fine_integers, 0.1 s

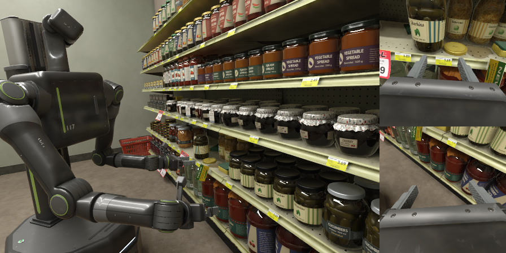R 587 1 5, 3 90 -43, 99 3 12, 110. L 371 434 18, 65 74 -15, 75 -66 -1, 66. Camera 869 -651 411, -40 90 -17, 92 39 -8
58671,132,478,-14675,-16303,-10616,11000,37149,43427,1760,-18627,-8337,-15928,6588

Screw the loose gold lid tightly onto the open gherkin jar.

58655,135,470,-14662,-16305,-10631,11000,39995,42885,1869,-18404,-7784,-16728,6588
